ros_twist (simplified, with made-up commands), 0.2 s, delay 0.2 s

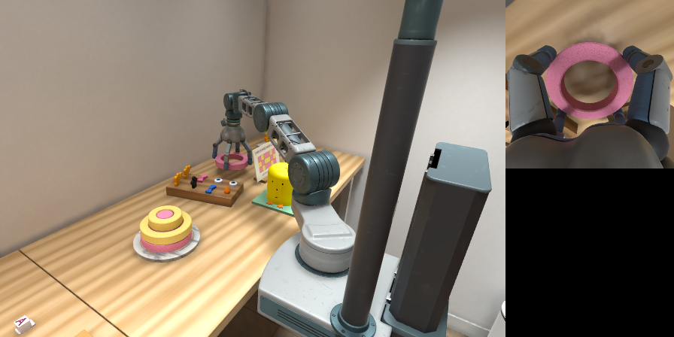R 650 -395 68, 6 -3 -100, -95 -31 -5, 147, tips 0 -83 158, 82 0 158, 0 83 158, -84 0 158. Base. Camera -122 658 609, 48 -77 -41, -84 -54 3

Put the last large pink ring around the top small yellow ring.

twist: {linear: {x: 0.027, y: 0.192, z: 0.133}, angular: {x: 0.02, y: 0.03, z: 0.46}}
gripper: {position: 0.144}
thumb: {thumb_x: 0.000, thumb_y: 0.000, thumb_z: 0.000}
index: {index_x: 0.000, index_y: 0.000, index_z: 0.000}
middle: {middle_x: 0.000, middle_y: 0.000, middle_z: 0.000}
ring: {ring_x: 0.000, ring_y: 0.000, ring_z: 0.000}
cmd_vel: {linear: {x: 0.000, y: 0.000}, angular: {z: 0.00}}
